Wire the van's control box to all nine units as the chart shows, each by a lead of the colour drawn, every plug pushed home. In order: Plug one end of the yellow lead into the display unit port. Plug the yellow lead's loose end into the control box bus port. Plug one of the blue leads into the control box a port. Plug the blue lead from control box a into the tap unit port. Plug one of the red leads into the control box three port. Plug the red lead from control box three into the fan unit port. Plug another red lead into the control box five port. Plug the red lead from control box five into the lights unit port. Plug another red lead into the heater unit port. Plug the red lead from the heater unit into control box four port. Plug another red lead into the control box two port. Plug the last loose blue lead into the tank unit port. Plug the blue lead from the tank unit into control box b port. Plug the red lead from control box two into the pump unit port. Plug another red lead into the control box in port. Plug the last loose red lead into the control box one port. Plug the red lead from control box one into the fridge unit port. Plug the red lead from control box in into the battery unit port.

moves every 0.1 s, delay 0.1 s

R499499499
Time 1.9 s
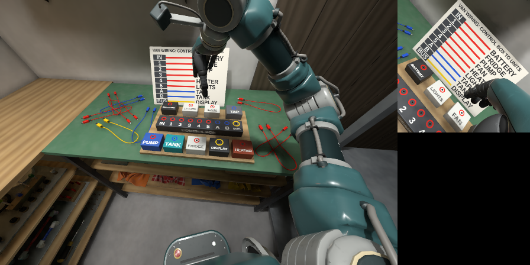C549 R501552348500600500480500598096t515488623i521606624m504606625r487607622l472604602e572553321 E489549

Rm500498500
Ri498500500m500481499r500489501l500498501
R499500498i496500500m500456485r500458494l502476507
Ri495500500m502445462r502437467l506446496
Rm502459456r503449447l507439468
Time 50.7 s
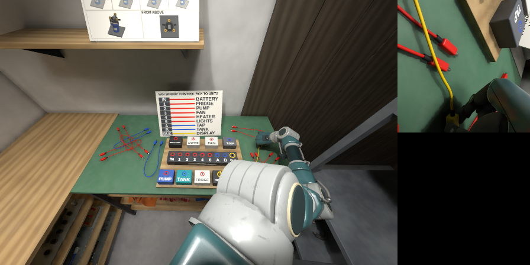C549 R603673379538581545408529525000t529539623i519560626m506545562r490543556l478541551e583611278 E446549

Rt500499500i500501500
Rt500499500i501502500
Rt499498500i501502500
Rt499498500i501502500
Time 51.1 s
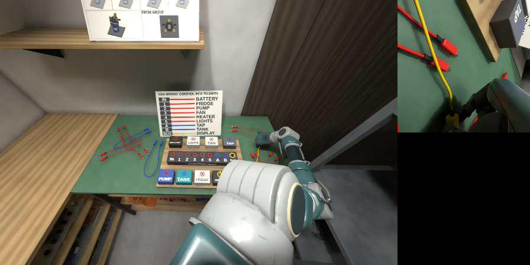C549 R603673379538581545408529525002t530537623i519562627m506545562r490543556l478541551e583611278 E446549

Rt493491501i499506499m500499504r500499504l500499503
Rt490491501i497505499m500499506
Rt489494501i497503499m500501507r500498507l501498506
Rt492498501i497500500m500500506l501499504
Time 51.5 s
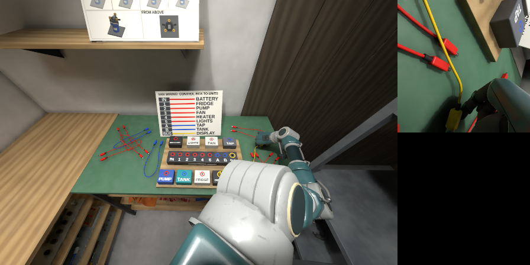C549 R603674379538581545408529525012t522528624i517567626m506544567r490542559l478540553e583611278 E446549

Rm500500505r500500503l500500502
Rt497500500i499499500m500500502r500500502l500500502
Rm500500502r500500502
Rm500500502l501499503
R499497500r500500502l501500502
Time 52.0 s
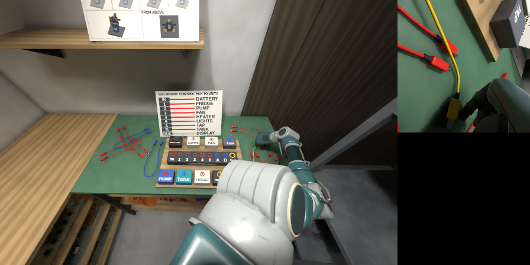C549 R603673379538581545408529525013t516528624i515567626m506544572r490541564l478539558e583611278 E446549

R499492500t500499500r500499501
R498486500
R498482499
R499484499501504501500
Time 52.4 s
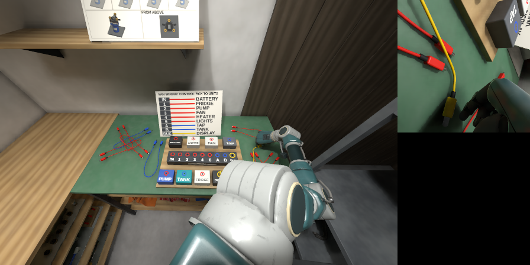C549 R603670379538581545408529525014t515527624i515567626m507544574r490540566l479539560e584611277 E446549

R498492499503510502500
R497498499506515502500
R497499499507516502500
R497499499506516502500
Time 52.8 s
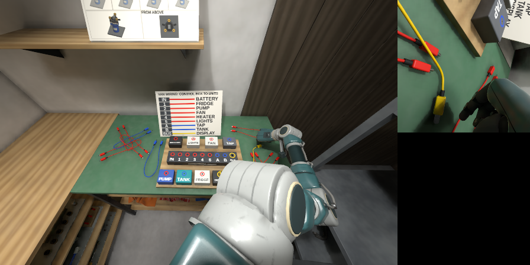C549 R602666379542580544411526539014t515527624i515567626m507544574r490540566l479539560e583612273 E446549

R497499499506516502500
R497499499506516502500e482516493
R497499499506516502500
R497500500506517501500
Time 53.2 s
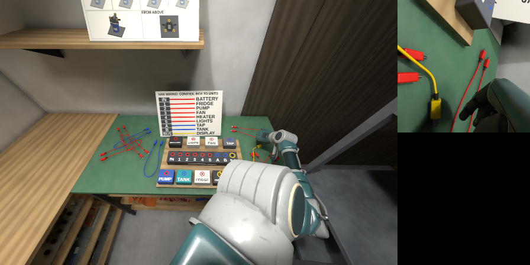C549 R602666378549577540423518561014t515527624i515567626m507544574r490540566l479539560e577618268 E446549

R497500499506517501500
R497499499507516502500
R497499499507516502500
R497499499506516502500
